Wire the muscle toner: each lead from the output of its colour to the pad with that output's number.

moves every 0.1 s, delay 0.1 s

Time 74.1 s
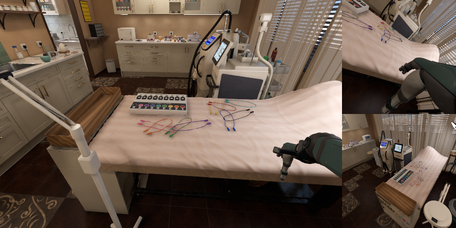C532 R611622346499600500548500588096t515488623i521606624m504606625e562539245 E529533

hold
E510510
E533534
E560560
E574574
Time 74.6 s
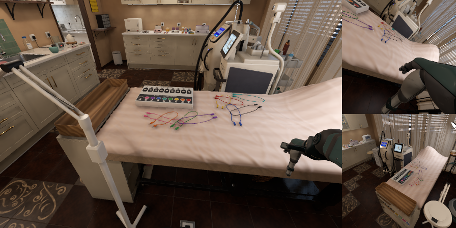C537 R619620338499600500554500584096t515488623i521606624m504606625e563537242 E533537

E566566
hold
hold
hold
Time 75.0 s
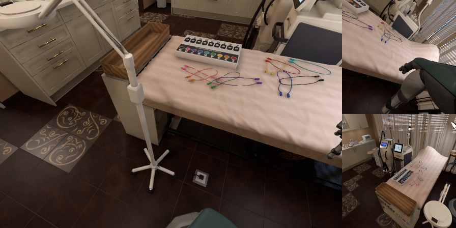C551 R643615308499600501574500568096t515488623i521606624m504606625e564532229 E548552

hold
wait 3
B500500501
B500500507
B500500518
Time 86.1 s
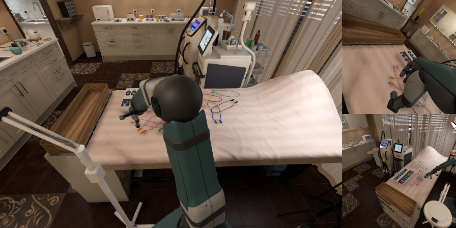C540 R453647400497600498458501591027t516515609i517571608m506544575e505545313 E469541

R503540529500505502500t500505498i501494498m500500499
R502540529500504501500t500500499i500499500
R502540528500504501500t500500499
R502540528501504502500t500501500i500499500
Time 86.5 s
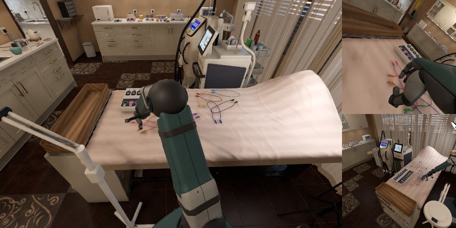C540 R454665413495600497464501593017t517523606i518566607m506544574e500556328 E469541

R503540528501504502500t501509498i502491496m500500498
R503539527500504501500t501502501i500501500m500500501
R502536523500503501500t500500501m500500501
R501531518501502501500
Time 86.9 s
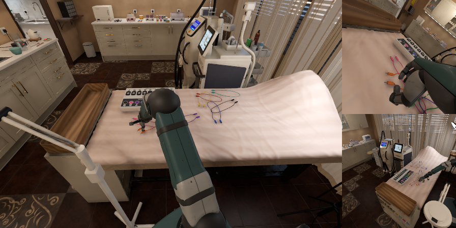C540 R455684426493600497471501596011t517528606i518564606m506544574e496573343 E469541

R501524513
R501518509
R500510505500501500500
hold
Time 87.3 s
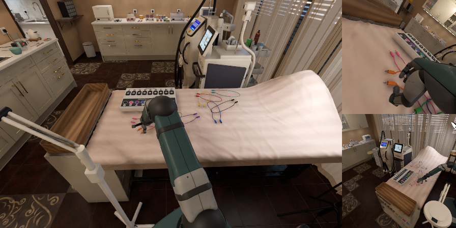C540 R455694431492600497472500596015t517525607i517568608m506544574e495581347 E469541

hold
hold
R499506503
R499513505
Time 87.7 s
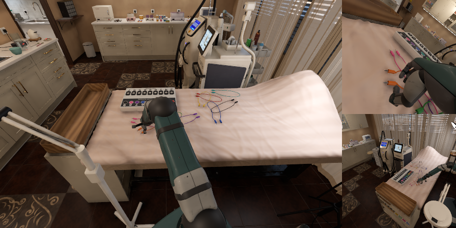C540 R455694432492600497473500596015t517525607i517568608m506544574e495581347 E469541

R499515505501500500500
R499513503
R499510502
R499508501
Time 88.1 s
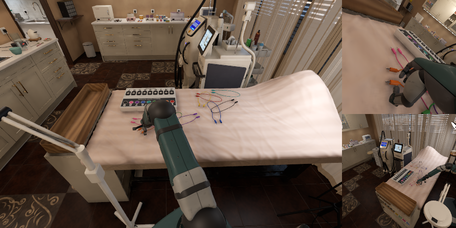C540 R454701433492600498473500596015t517525607i517568608m506544574e494587350 E469541

R500505500
hold
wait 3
R500501500
R500502500
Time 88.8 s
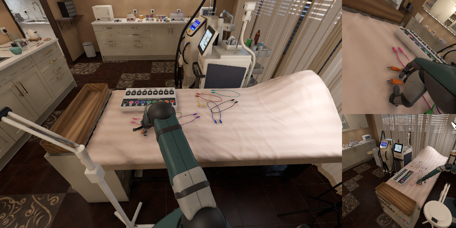C540 R454702433492600498473500596015t517525607i517568608m506544574e494588350 E469541

R500502500
R500502500
R500502500
hold
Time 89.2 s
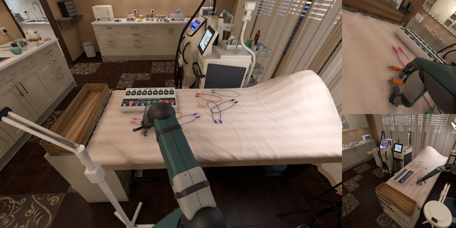C540 R454703433492600498473500596015t517525607i517568608m506544574e494588350 E469541

hold
hold
R500501500
hold
hold
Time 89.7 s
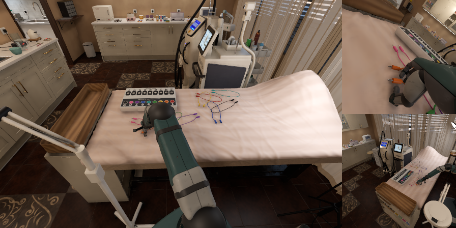C540 R454704434492600498473500596015t517525607i517568608m506544574e494589350 E469541

hold
R500501500
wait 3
R500500500t501505500i500495500
hold
R500501500i501495500
Ri501495500
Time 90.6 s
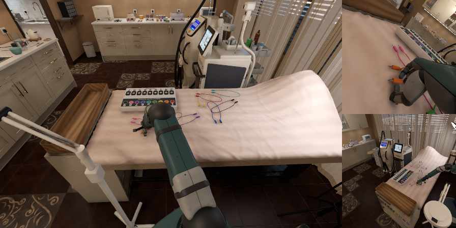C540 R454704433492600498473500596010t518529606i518564608m506544574e494589350 E469541

Ri501495500
Rt499497500i500495500
Ri500495500
Ri500495500
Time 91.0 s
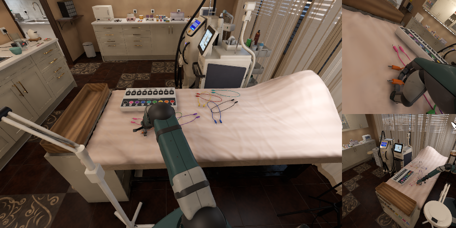C540 R454704434492600498473499596007t517529606i518559608m506544574e494589351 E469541

Ri501495500
Rt500499500i500495500
Rt500501500i500499500
Rt501504499i501498498m500500499
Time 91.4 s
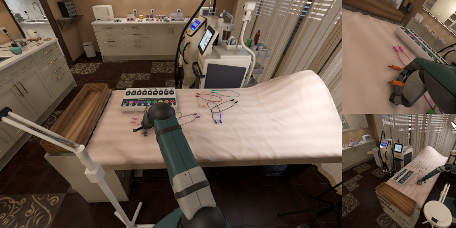C540 R454704434492600498473499596007t517527606i519554608m506544574e494589351 E469541

Rt501508497i501496496m500500497
Rt501509497i501493496
Rt500506497m500500497
Rt500506497i502491496m500500497
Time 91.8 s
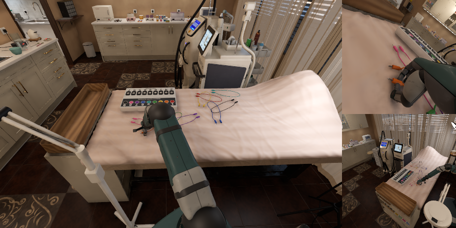C540 R454704433492600498473500596002t518532606i519555607m506544572e494589351 E469541

Rm500500497
Rm500500497
Rm500500497
hold
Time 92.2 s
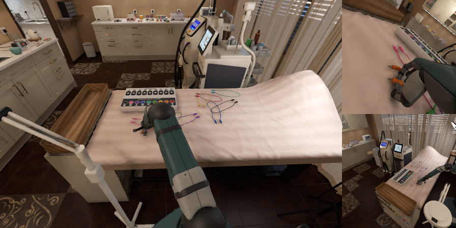C540 R454704433492600498473499596001t519534606i521555608m506544568e494589351 E469541

Rm500500497
hold
Rm500500497
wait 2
Rt500502499i500495498
Rt500499500i500499500m500500501
